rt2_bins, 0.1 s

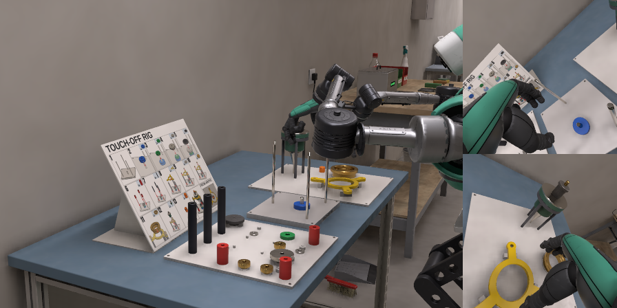R 487 -263 137, 0 0 -100, 83 -56 0, 96, tips 15 -12 123, 21 106 124, 4 106 125, -13 107 122, -28 104 102. L 517 21 219, 1 2 -100, -100 7 -1, 53, tips 14 -13 124, 24 -81 126, 6 -81 126, -10 -41 64, -22 -39 58. Base. Camera -87 1592 587, 46 -86 -24, -88 -47 1

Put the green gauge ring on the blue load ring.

0 128 128 128 128 128 128 0 128 128 128 128 128 128 128 128 128 128 128 128 128 128 128 124 145 134 128 129 130 114 128 128 128 128 128 128 128 128 128 128 128 128 129 128 129 128 128 128
